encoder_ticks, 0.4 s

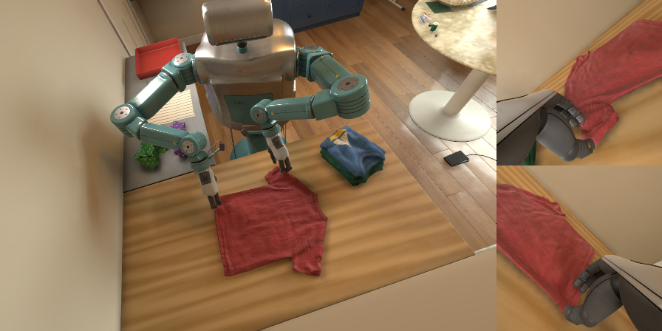R joints 101 39 -90 114 52 -70 64, 569 -102 41, 0 0 -100, 96 29 0, 35, tips 15 22 124, 21 73 125, 4 72 125. L joints 123 21 -112 135 71 -100 150, 431 123 41, 0 0 -100, -80 -60 0, 33, tips 16 -24 124, 21 -70 125, 4 -73 125. Torso joints 151. Base. Camera 936 133 818, -54 -14 -83, -7 99 -12
3200,2491,1026,3340,2644,1248,2776,35,15,22,124,21,73,125,4,72,125,3452,2287,771,3584,2857,915,3752,33,16,-24,124,21,-70,125,4,-73,125,151,0,0,2048

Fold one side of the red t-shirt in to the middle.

3164,2487,1013,3333,2599,1267,2789,37,15,21,124,21,73,125,4,72,125,3412,2269,741,3572,2809,920,3775,37,15,-21,124,21,-73,125,4,-73,124,151,0,0,2048
